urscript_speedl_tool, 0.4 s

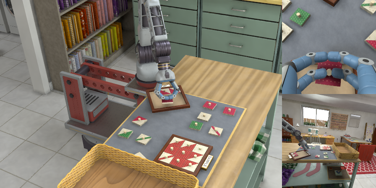R 68 1083 1532, 7 87 -50, -99 0 -15, 0, tips 18 -8 130, 18 5 130, -18 12 130, -18 -12 130. Base. Camera 1154, -3 56 83, 100 6 0

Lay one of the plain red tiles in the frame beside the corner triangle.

speedl(in_tool([-0.131, -0.137, -0.044, 0.10, 0.00, -0.19]), a=5)
rq_move(255)
set_thumb([0.000, 0.000, 0.000])
set_index([0.000, 0.000, 0.000])
set_middle([0.000, 0.000, 0.000])
set_ring([0.000, 0.000, 0.000])
set_base([0.000, 0.000, 0.000])
